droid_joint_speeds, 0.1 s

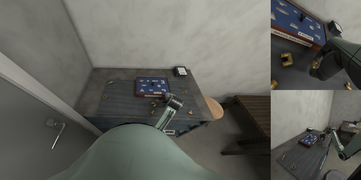R joints 41 6 126 10 -97 -13, 472 -265 859, 0 0 -100, 92 -40 0, 16, tips 20 31 148, 20 81 150, 8 52 77, -13 50 69. Torso joints 572. Base. Camera 104 -2 1544, 60 -2 -80, -3 -100 0

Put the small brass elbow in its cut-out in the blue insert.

[-0.30, 0.26, -0.02, -0.59, -0.20, 0.69, 0.99, 0.000, 0.000, 0.000, 0.000, 0.000, 0.000, 0.000, 0.012, -0.008, 0.000, 0.000, 0.000, 0.000, 0.000, 0.000, 0.00]
